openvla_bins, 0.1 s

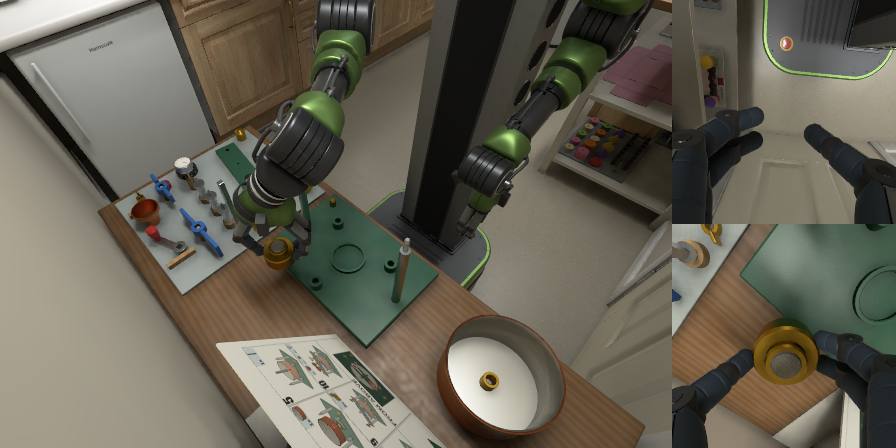R -101 42 632, 3 60 80, 100 -4 -1, 48, tips 0 -32 145, 12 32 146, -12 33 146. L 327 0 860, 4 60 80, 72 -57 40, 34, tips 0 26 146, 12 -25 147, -12 -25 147. Base. Camera 1429, -4 -60 -80

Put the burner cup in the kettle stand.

145 126 133 128 126 127 68 128 128 128 128 128 128 128 128 128 128 128 128 128 128 128 69 128 128 128 128 128 128 128 128 128 128 128 128
